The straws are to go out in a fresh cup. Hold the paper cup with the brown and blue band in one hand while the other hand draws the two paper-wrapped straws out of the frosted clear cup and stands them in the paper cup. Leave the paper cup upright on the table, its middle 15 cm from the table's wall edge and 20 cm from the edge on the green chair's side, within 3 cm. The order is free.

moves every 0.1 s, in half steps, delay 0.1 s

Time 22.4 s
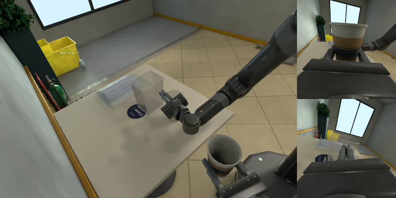C542 R493631409450493586582463544006e578631406 L530619317464492593593500536066e619606284

R496412497
R495400498
R495396498
R496396497
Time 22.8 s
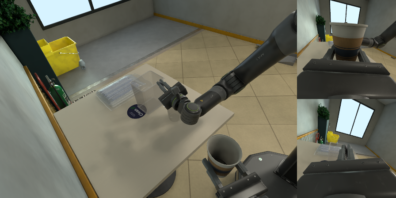C542 R491612408450493586582463544006e571626410 L530619317464492593593500536066e619606284

R496396496501500502500
R496400491499496503500
R494416479496484500500
R493432463493472499500
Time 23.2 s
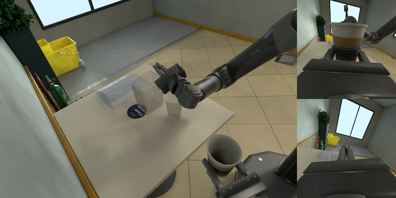C542 R489590407448493585581464547006e562619413 L530619317464492593593500536066e619607284

R493438450490466498500
R497438439490466498500
R500438433491466500509
R503442429491466500500
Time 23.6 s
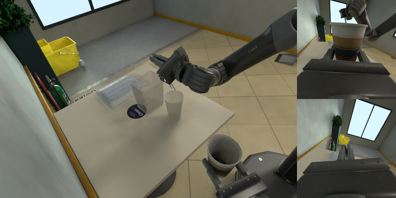C542 R488577395428500570566467568006e557616410 L530619317464492593593500536066e619607284

R506446428490466498500
R510448426490466498500
R514452424490464498500
R517456422490464498500
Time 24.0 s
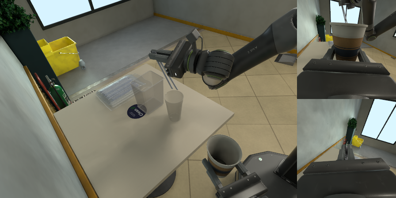C542 R488566379413506548545472585006e551613400 L530619317464492593593500536066e619607284

R520460423491466500500
R522464422491466500500
R525466420490466498500
R528468421490466498500
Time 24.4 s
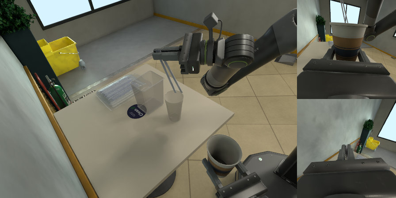C542 R492557362403509523521478595006e548612388 L530619317464492593593500536066e619607284

R531472422490466498500
R532474421490464498500
R535478422490464498500
R535482422491466500500
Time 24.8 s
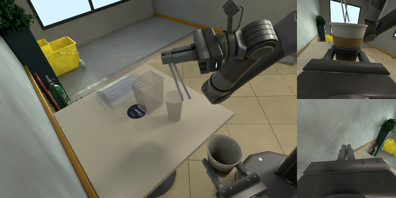C542 R498552344401512496494485599006e547610376 L530619317464492593593500536066e619607284

R538484423491466500500
R540486424492464497500
R543488425492464497500
R545492424490466498500
